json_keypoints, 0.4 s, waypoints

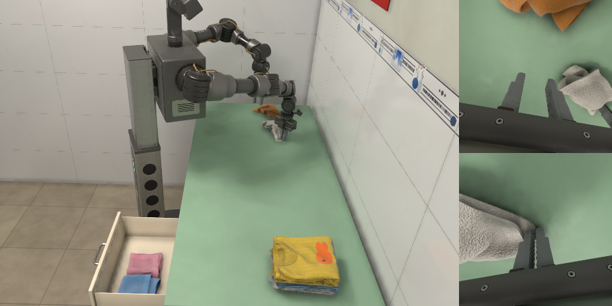R 607 -15 795, -2 5 -100, 42 -91 -6, 5. L 557 228 903, 0 0 -100, 56 -83 0, 32. Base. Camera -310 -1638 1838, 30 79 -53, 94 -34 3
{"right": {"points": [609.6, -20.7, 914.8, 601.5, -3.1, 795.7, 612.0, -26.0, 794.2]}, "left": {"points": [557.5, 227.3, 1023.1, 572.1, 206.2, 903.0, 542.5, 249.3, 903.2]}, "base": [0.0, 0.0, 0.000]}

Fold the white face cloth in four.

{"right": {"points": [608.2, -17.8, 912.6, 599.6, 0.2, 793.5, 610.8, -24.3, 792.0]}, "left": {"points": [558.2, 227.2, 1022.9, 572.6, 206.1, 902.8, 543.1, 249.3, 903.0]}, "base": [0.1, 0.0, 0.000]}
